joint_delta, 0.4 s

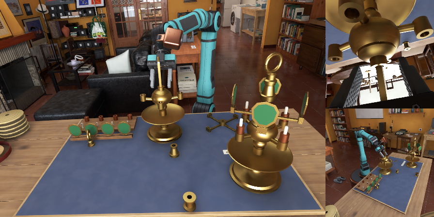R joints 15 -12 104 22 47 -32, 675 -99 1090, 69 10 -72, -14 99 0, 56. Base. Camera 1421 155 1405, -83 -28 -47, -28 96 -8

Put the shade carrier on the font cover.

R500444511486542521501
